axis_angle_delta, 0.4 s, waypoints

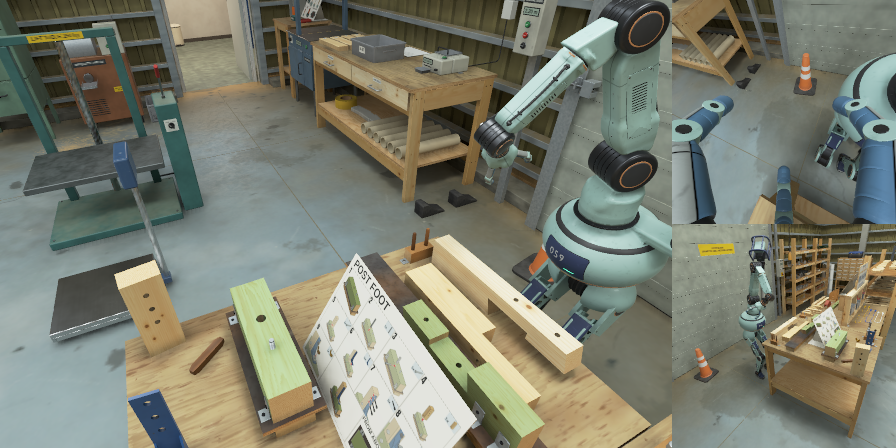R 165 -223 283, -66 -43 -61, -7 85 -52, 121, tips 0 -70 147, 59 34 147, -59 34 147. Base. Camera 1049 596 845, -30 -75 -58, -92 39 -2

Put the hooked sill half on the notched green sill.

position: 5.9 6.1 -4.3; rotation: -0.18 -0.83 -0.52 26.2; gripper: 12.3; thumb: 0.0 0.1 0.0; index: 0.1 0.1 0.0; middle: -0.1 0.1 0.0
